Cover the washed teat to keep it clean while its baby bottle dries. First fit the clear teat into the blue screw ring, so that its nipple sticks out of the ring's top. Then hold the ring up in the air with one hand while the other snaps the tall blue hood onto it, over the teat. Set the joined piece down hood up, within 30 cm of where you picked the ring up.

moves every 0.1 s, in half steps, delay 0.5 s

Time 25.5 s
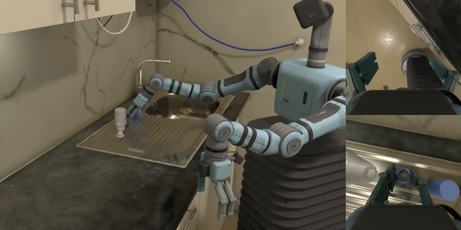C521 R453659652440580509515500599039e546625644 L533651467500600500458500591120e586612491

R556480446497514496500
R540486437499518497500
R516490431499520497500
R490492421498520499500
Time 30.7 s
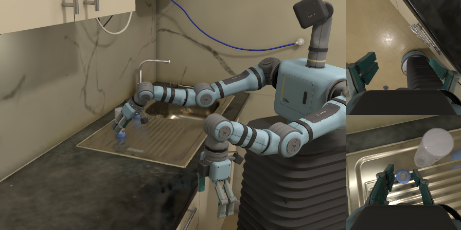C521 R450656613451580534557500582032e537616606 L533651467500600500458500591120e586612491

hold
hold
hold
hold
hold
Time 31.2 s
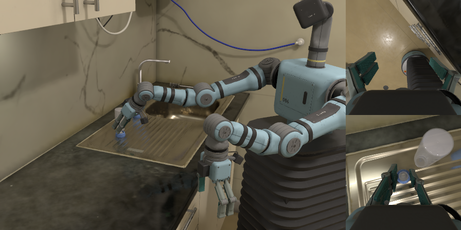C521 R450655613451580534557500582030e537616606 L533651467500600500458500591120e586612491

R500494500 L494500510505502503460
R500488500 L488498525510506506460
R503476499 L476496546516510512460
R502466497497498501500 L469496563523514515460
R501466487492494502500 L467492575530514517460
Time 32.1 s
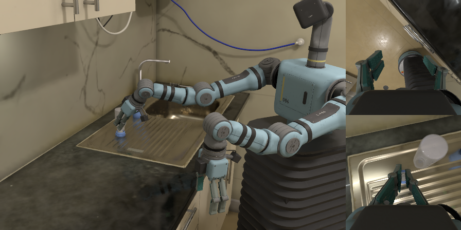C521 R450651613450580533556501583009e537615606 L529651475493599511465487593079e585613492

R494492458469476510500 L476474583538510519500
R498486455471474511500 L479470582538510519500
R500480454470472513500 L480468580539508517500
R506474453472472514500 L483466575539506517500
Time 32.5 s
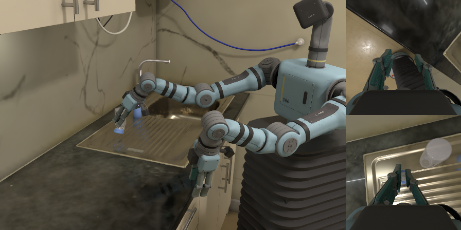C521 R449647607444581517547515587011e537618609 L522648493483592534477463590056e584614494

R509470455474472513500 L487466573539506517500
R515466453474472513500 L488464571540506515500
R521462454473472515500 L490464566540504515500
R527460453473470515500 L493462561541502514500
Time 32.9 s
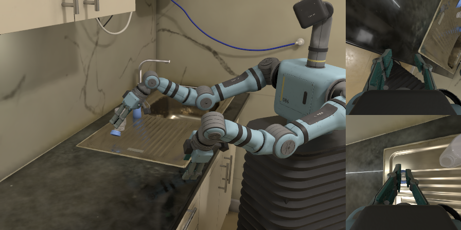C521 R448645597437577489530536588010e539623615 L517642510476578558490439578056e585617497

R533458454474468513500 L495464557541502514500
R540454454474468513500 L496464553541502512500
R545452457476468514500 L497464546541500512500
R551452458476468514500 L496466539541500512500
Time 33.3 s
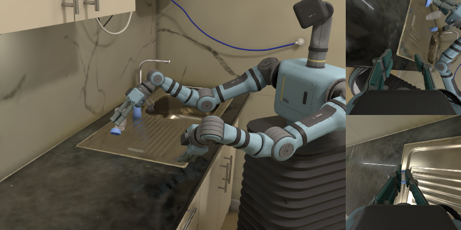C521 R451638588435567464508553584009e541627620 L515635525471557577500420560056e585621500

R558452459477466512500 L498466536542500510500
R564452460477466512500 L499468530542498507500
R567452462477466512500 L501468523542496507500
R575452464478466511500 L500472516540496506500
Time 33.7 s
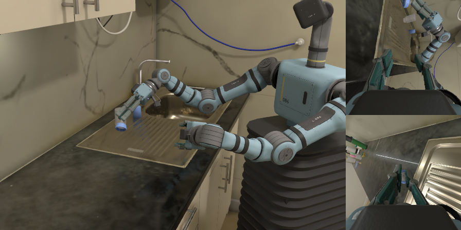C521 R459629579439552441486566574009e544630626 L514627536468531590508407535056e587626503

R580452467479464509500 L501474510541498505500
R586454470479462509500 L502476505543498506500
R588456474479464509500 L502480501541496505500
R591458478480464507500 L502484497539496504500
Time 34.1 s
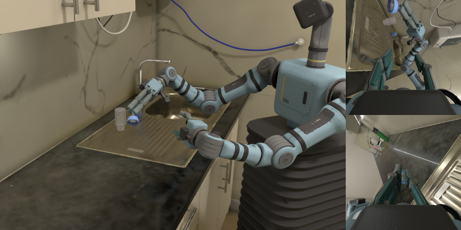C521 R472619571450536421464574557009e547633632 L513620542466502594514401507056e589631506

R590460482483466506500 L502486492537496503500
R569470488486474504500 L500490491528496500500
R545482493490482501500 L499494493519496499500
R524490498493488501500
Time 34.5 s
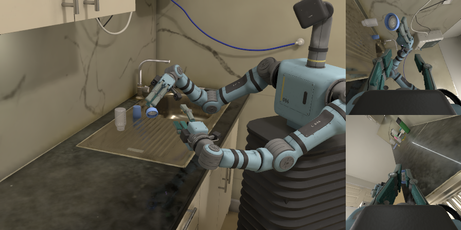C521 R489609565468521408448577536009e550635638 L513615544465474590517404479056e591635509

hold
R501500498 L500500500
hold
hold
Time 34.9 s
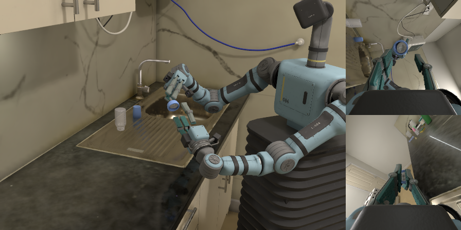C521 R504603562484512402440578519009e552635642 L514613542463456582519410460056e593638511

hold
hold
R502502497502498501500
R503502490
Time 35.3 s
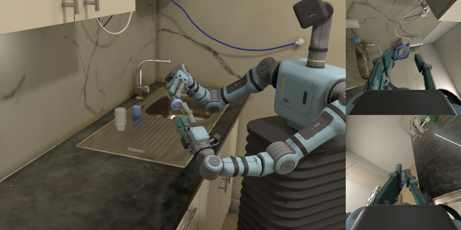C521 R505603562487510401440578516009e552635642 L513613542463455581519411459056e593638511

R505504482504496500500
R508506477506496501500
R508508477503496502500 L501500498
R508508482502498501500
R507506488
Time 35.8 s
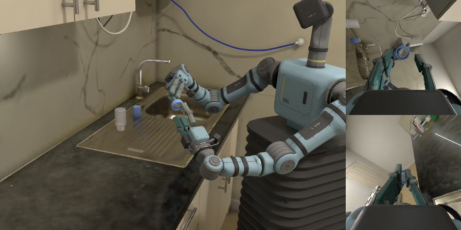C521 R505603561488511401439578516009e552636641 L513613542463455581519411459056e593638511

R504504493
R502502497
hold
hold
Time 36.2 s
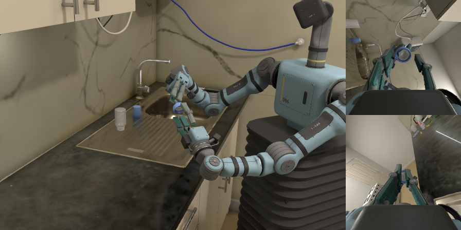C521 R507604556490513401438577516009e551637635 L513613542463455581519411459056e593638511

L500500500500500500471
hold
hold
hold
hold
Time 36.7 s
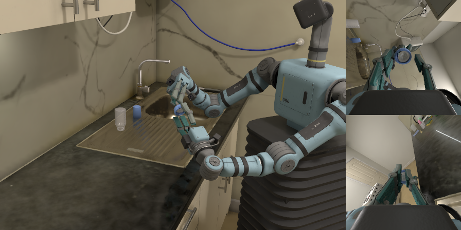C521 R507605555490513401438577517009e551638634 L513613542463455581519411459056e593638511

hold
hold
hold
R501500503499502502500
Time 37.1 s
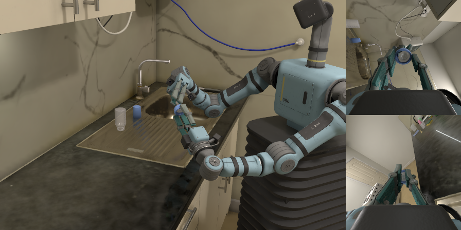C521 R507605555490513401438577517009e551638634 L513613542463455581519411459041e593638511

R502502505496504503500
R501502507496506503500
R499500511497506501500
R498498512
R498494512 L502500497
R496494507
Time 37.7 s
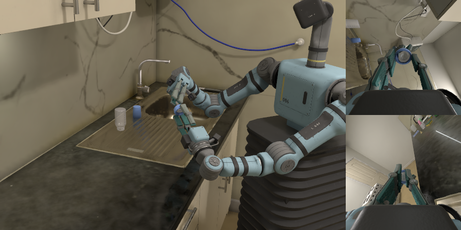C521 R507605556488512401438576516009e552639635 L513613542463455582519410460041e593637511

R497496505
hold
hold
hold
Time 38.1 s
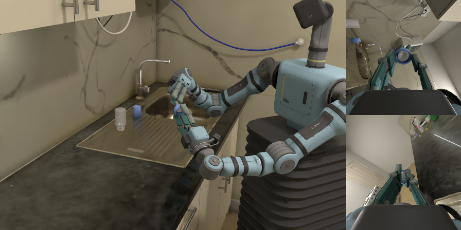C521 R507605558486511402438577517009e553638638 L513613542463455581519411459041e593638511

hold
hold
R500500500
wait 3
R500500500
hold
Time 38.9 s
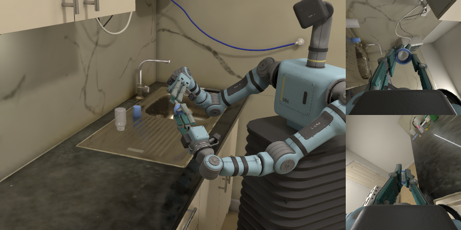C521 R507605558486511402438577517009e553638638 L513613542463455581519411459041e593638511

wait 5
R500500500
hold
R500500500500500500519
hold
hold
hold
R501498503500500500526
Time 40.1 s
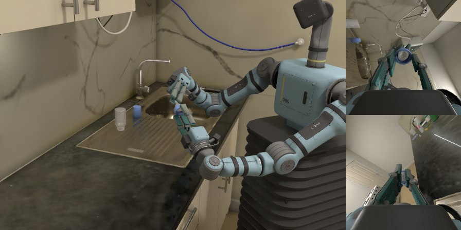C521 R507605557486511402438577517009e553638638 L513613542463455581519411459041e593638511

R498494512
R492490523502502501500
R482492531504504500500
R472506537508508498500
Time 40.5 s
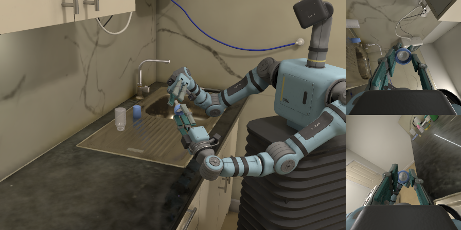C521 R507605558486511402438577517028e553638638 L513613542463455581519411459041e593638511

R462528538514514496500
R456548542520520493500
R451562546526524491500
R451566550528528491500
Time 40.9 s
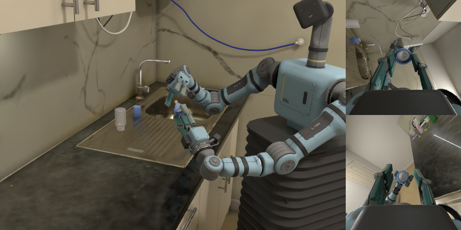C521 R505603562485512402438576519054e552635642 L514613542463455581519411459041e593638511

R453564554527528492500
R455564560527530492500
R456562565527530492500
R458560570530530492500
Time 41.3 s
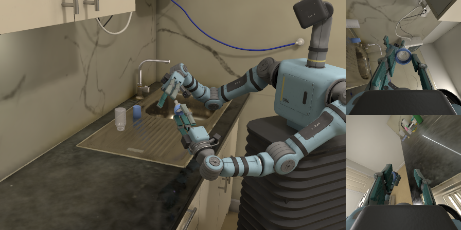C521 R494614572472528408446575539054e553633648 L513613542463455581519411459041e593638511

R460558574529530493500
R464554576527530492500
R468550581527530492500
R471544585528532495500
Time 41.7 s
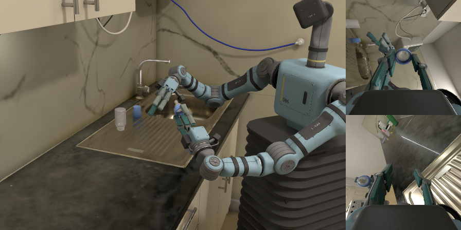C521 R485627585457546422461568562054e555632652 L513613542463455581519411459041e593638511

R473540588528532495500
R477538590528532495500
R479534594527532497500
R483528596529532498500
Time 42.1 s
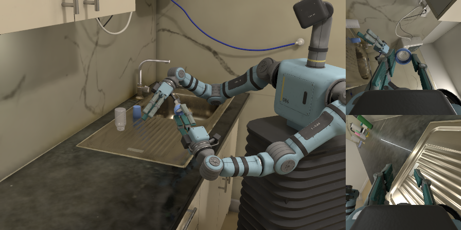C521 R479637599447560440476558578054e557630656 L513613542463455581519411459041e593638511

R487522596528530500500
R491516598526530499500
R493512597528532500500
R495508598527532501500
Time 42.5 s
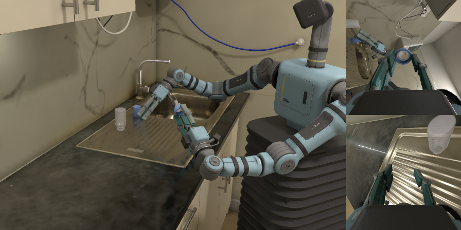C521 R473644618438571465496542591054e559628660 L513613542463455581519411459041e593638511

R500502598527532501500
R501496599529530502500
R504492594528530504500
R506490584525526505500
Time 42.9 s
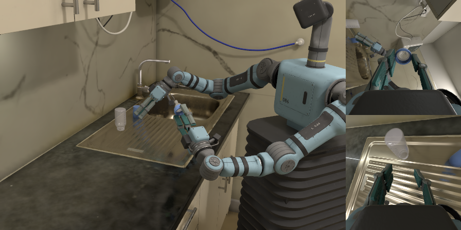C521 R471648638434575492517525596054e561626664 L513613542463455581519411459041e593638511

R506490559519520504500
R504492534511512501500
R503496515
hold
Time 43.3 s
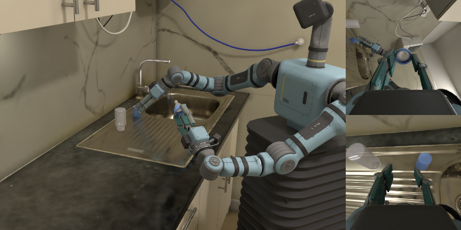C521 R471648658434573520536508593054e563623667 L513613542463455581519411459041e593638511

hold
R500500500
hold
hold
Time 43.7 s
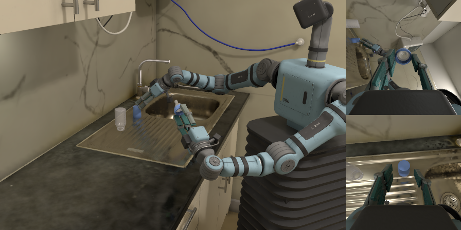C521 R471646667436570531544501590054e563622668 L513613542463455581519411459041e593638511

hold
R494506503
R487516507
R482526508
R476532510502500501500
R476530510
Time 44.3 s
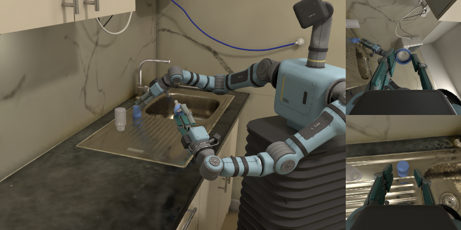C521 R471646667436570532545500589054e563622668 L513613542463455581519411459041e593638511

R482526508
R488518505
R492510502
R496504503
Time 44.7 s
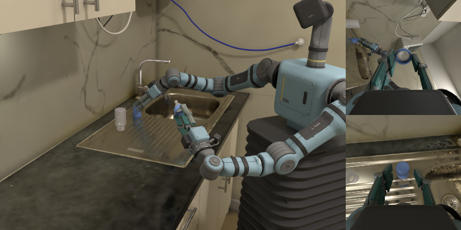C521 R468651669436570532545500589054e561626664 L513613542463455581519411459041e593638511

hold
hold
hold
R500500500500500500468
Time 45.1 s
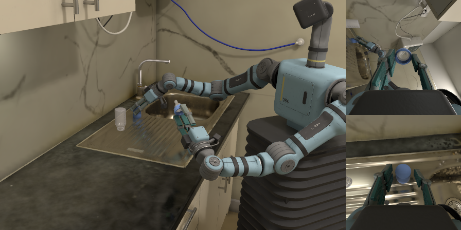C521 R464656671436570532545500589054e559628661 L513613542463455581519411459041e593638511

hold
hold
hold
hold
hold
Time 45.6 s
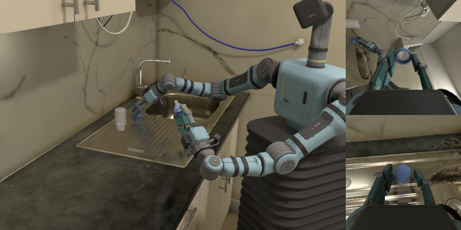C521 R464656671436570532545500589052e559628661 L513613542463455581519411459041e593638511

hold
hold
R506492497
R514482492
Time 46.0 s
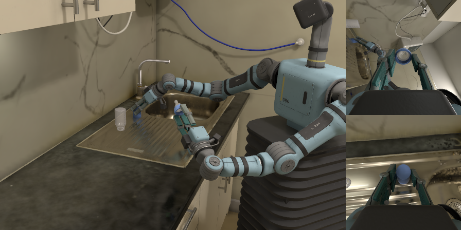C521 R464656671436570532545500589035e559628661 L513613542463455581519411459041e593638511

R523470483497498501500
R529466473496496500500
R523474455491488500500
R509484439485480498500
R497490425480474498500
R493492415477470501500
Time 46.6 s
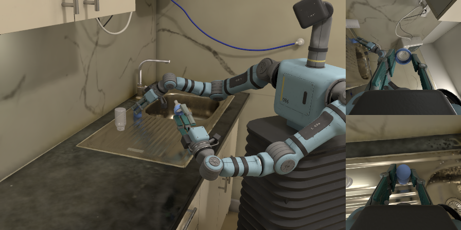C521 R466654669435569532545500589034e561627663 L513613542463455581519411459041e593638511

R496490410476470502500
R498486409475468504500
R503480410473468503500
R505476409473468503500
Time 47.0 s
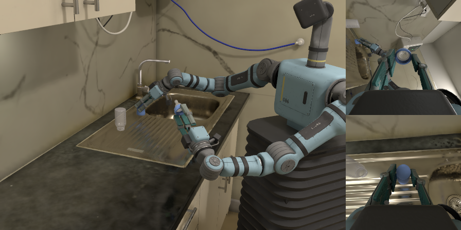C521 R470649659433571521536507593034e563624666 L514613542463455581519411459041e593638511

R509474411475468504500
R512470410474468506500
R517466413474470506500
R521462413473470508500
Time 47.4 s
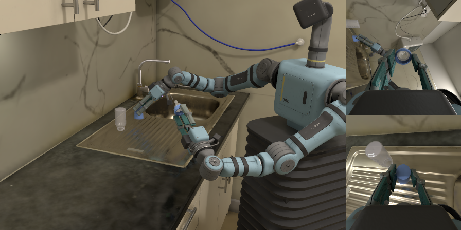C521 R469646639430571491513525596034e562625665 L513613542463455581519411459041e593638511

R525458415473470508500
R529454415473470508500
R533450417473470508500
R537448418472470509500
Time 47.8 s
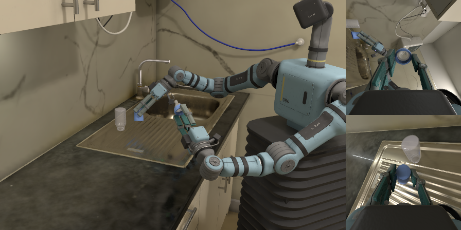C521 R471641622432565467494540591034e561626664 L513613542463455581519411459041e593638511

R540444421470470508500
R541444427470472508500
R545440429470472508500
R549438433470474508500
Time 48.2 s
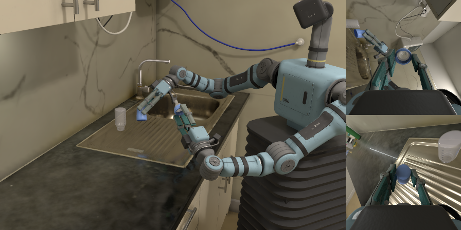C521 R477631603439552441472556578034e560626663 L513613542463455581519411459041e593638511

R551436437468474507500
R554434441467474509500
R556436446468476507500
R555440448471478507500
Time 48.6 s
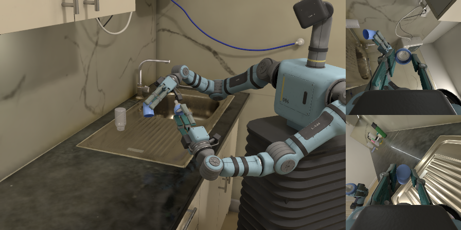C521 R484621589448537423457567561034e559628661 L513613542463455581519411459041e593638511

R550460448475480507500
R543482448484486505500
R533502450490492501500
R524514454
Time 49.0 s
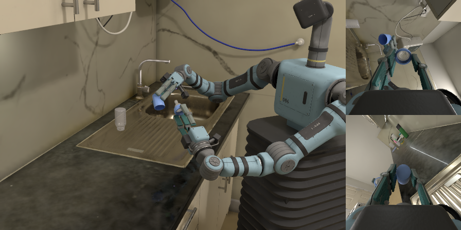C521 R495608577461517409445574537034e559630658 L513613542463455581519411459041e593638511

R516516468
R511510481
R505506491
hold
